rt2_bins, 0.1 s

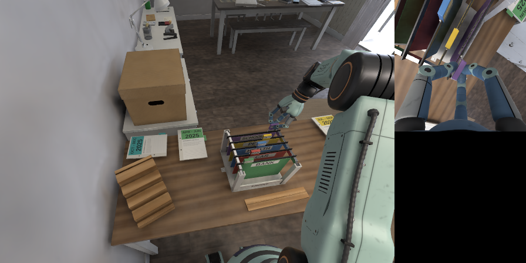R 500 -231 969, -2 33 -94, 100 2 -2, 4, tips 0 -13 145, 5 7 143, -6 7 143. Base. Camera 47 198 1538, 63 -10 -77, -16 -99 0

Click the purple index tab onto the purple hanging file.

0 128 128 126 129 126 128 217 128 128 128 128 128 128 128 128 128 128 128 128
